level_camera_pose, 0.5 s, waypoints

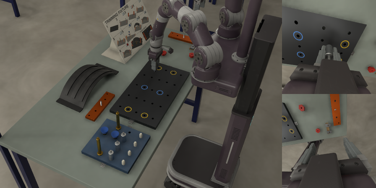R 362 1020 1819, 0 100 1, 45 -1 89, 94. L 85 1233 1522, 0 100 -1, 46 1 89, 24. Base. Camera 1320, 0 69 72, 100 0 0
R590755705500600501545499589094 L521808630500600499546501589024 B500500500

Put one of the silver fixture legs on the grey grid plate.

L526811648500600500546500589014
